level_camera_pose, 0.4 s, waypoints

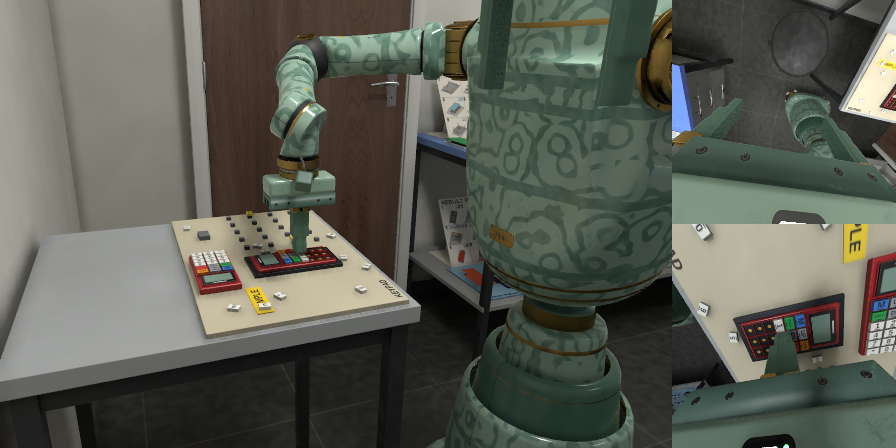R -56 328 841, 0 100 1, -93 0 -37, 0. L 150 23 393, 0 100 0, -38 0 93, 110. Base. Camera 372, 1 33 95, 100 -2 0
R486582460500600501407500463000 L538506348500600500462500593110 B500500500

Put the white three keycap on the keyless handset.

R482579441500600500405500470018 L538505348500600500462500593110
